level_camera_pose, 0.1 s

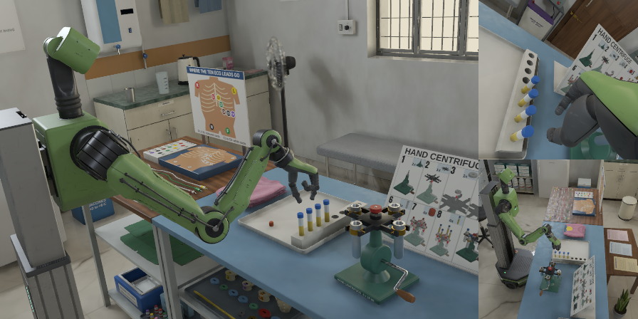R 140 619 1351, 4 99 -13, 95 0 31, 14, tips 15 27 124, 15 67 126, 6 44 74, -10 40 66. Base. Camera 791, -3 33 94, 100 10 0
R535655588504599487595500531014t500500500i500500500m500500500r500500500 B500500500

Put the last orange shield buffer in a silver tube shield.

R527662601503600491590501544014
